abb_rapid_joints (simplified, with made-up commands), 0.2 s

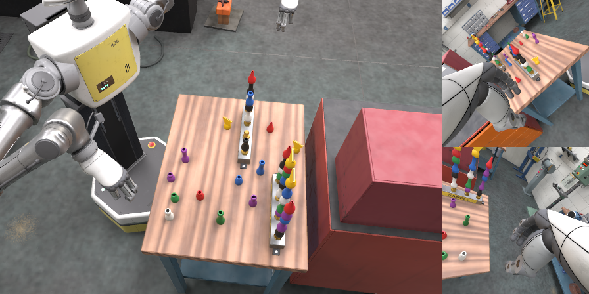R joints 51 79 -16 121 -104 94 -132, 509 -299 348, 0 0 -100, 100 0 0, 42, tips 14 22 134, 26 80 135, 7 79 135, -11 43 71. L joints 4 110 -8 80 147 -83 -82, 438 639 298, 0 0 -100, -37 93 0, 42, tips 14 -21 134, 26 -80 135, 6 -80 135, -11 -43 71. Torso joints 740. Base. Camera 987 -465 1196, -34 43 -83, 78 62 0
T_ROB_R: MoveAbsJ [50.7,79.1,-16.1,121.4,-103.7,94.1,-132.1], v10, fine, tool0;
T_ROB_R: g_MoveTo 41.6;
T_ROB_R: Set_thumb [13.9,21.8,134.1];
T_ROB_R: Set_index [26.0,80.0,134.9];
T_ROB_R: Set_middle [7.1,79.4,135.4];
T_ROB_R: Set_ring [-10.7,43.3,71.1];
T_ROB_L: MoveAbsJ [4.0,109.8,-8.4,80.0,146.8,-83.0,-81.9], v10, fine, tool0;
T_ROB_L: g_MoveTo 42.2;
T_ROB_L: Set_thumb [13.8,-21.4,133.9];
T_ROB_L: Set_index [26.0,-79.6,135.2];
T_ROB_L: Set_middle [6.5,-80.0,135.3];
T_ROB_L: Set_ring [-10.6,-43.4,71.0];
Set_torso [740.1];
Set_base [0.0,0.0,0.0];

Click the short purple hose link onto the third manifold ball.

T_ROB_R: MoveAbsJ [49.4,77.6,-17.0,123.7,-104.8,92.5,-132.2], v150, fine, tool0;
T_ROB_R: g_MoveTo 41.5;
T_ROB_R: Set_thumb [14.0,21.3,133.8];
T_ROB_R: Set_index [25.7,79.4,135.1];
T_ROB_R: Set_middle [7.4,80.0,134.9];
T_ROB_R: Set_ring [-11.1,43.4,71.3];
T_ROB_L: MoveAbsJ [4.0,109.7,-8.4,80.0,146.7,-83.0,-81.9], v10, fine, tool0;
T_ROB_L: g_MoveTo 42.0;
T_ROB_L: Set_thumb [14.0,-20.8,133.9];
T_ROB_L: Set_ring [-10.6,-43.2,71.1];
Set_base [0.1,-0.2,0.0];
